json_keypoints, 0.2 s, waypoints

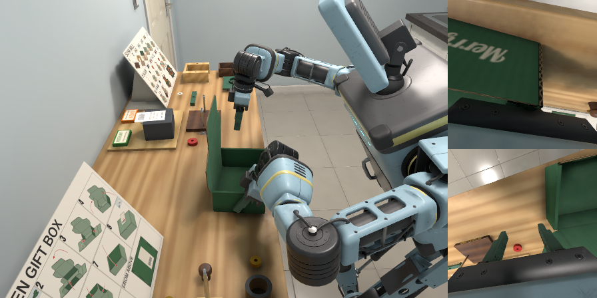R 488 -249 130, 16 -1 -99, 8 100 0, 64. L 501 59 24, 54 -6 -84, 10 100 0, 10. Base. Camera 521 814 729, 1 -83 -56, -100 1 -4
{"right": {"points": [468.7, -248.1, 248.8, 485.2, -291.0, 130.4, 491.5, -207.5, 130.6]}, "left": {"points": [436.5, 65.6, 125.1, 502.5, 73.6, 24.1, 499.7, 44.1, 24.3]}, "base": [0.0, 0.0, 0.000]}

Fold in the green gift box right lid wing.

{"right": {"points": [520.1, -273.1, 252.2, 522.9, -315.1, 132.4, 529.6, -231.7, 132.4]}, "left": {"points": [430.9, 64.1, 101.0, 502.3, 72.3, 3.8, 499.8, 44.1, 3.8]}}
